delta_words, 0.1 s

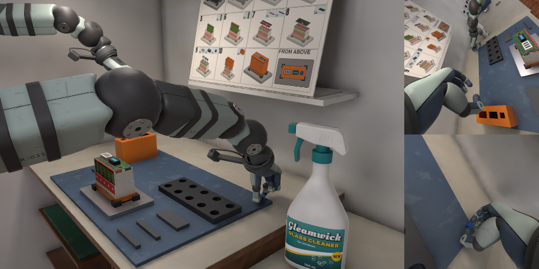R 131 369 721, 0 100 0, 57 0 82, 8, tips 14 24 91, 15 54 91, 5 36 63, -8 34 55. L -222 169 951, 0 100 0, -95 0 32, 12, tips 14 -22 90, 14 -57 91, 6 -37 62, -8 -34 56. Base. Camera 378, -1 28 96, 100 2 0

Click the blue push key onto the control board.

R down 3 tipaway 0 close 7t500505500i500495500m500500500r500500500 L right 0t500500500m500500500r500500500 B500500500
